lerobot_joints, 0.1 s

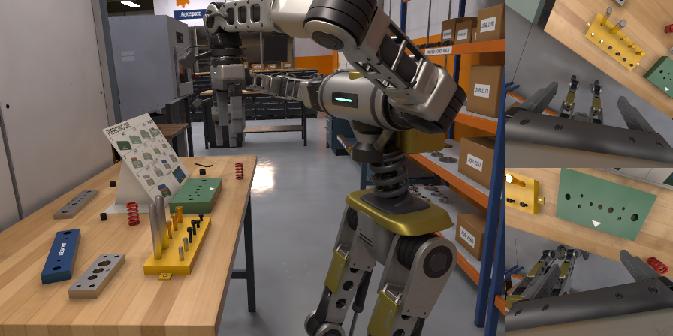R joints 76 92 -65 119 102 -95 20, 323 -379 1049, 2 13 -99, 15 -98 -13, 110. L joints 122 19 -97 92 121 -93 71, 402 36 1169, 0 0 -100, 0 -100 0, 110. Torso joints 446. Base. Camera 586 831 1283, -27 -93 -25, -96 29 -4
{"right_j1.pos": 76.1, "right_j2.pos": 92.4, "right_j3.pos": -65.0, "right_j4.pos": 119.3, "right_j5.pos": 102.3, "right_j6.pos": -94.8, "right_j7.pos": 19.7, "right_grip.pos": 100, "left_j1.pos": 122.4, "left_j2.pos": 19.4, "left_j3.pos": -97.1, "left_j4.pos": 91.7, "left_j5.pos": 120.5, "left_j6.pos": -93.2, "left_j7.pos": 71.5, "left_grip.pos": 100, "t1.pos": 445.5, "forward.pos": 0.0, "left.pos": 0.0, "turn_left.pos": 0.0}

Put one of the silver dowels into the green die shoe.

{"right_j1.pos": 76.6, "right_j2.pos": 90.5, "right_j3.pos": -64.1, "right_j4.pos": 118.7, "right_j5.pos": 101.7, "right_j6.pos": -97.0, "right_j7.pos": 18.0, "right_grip.pos": 100, "left_j1.pos": 122.4, "left_j2.pos": 19.4, "left_j3.pos": -97.1, "left_j4.pos": 91.8, "left_j5.pos": 120.5, "left_j6.pos": -93.2, "left_j7.pos": 71.5, "left_grip.pos": 100, "t1.pos": 445.6, "forward.pos": 0.0, "left.pos": 0.0, "turn_left.pos": 0.0}
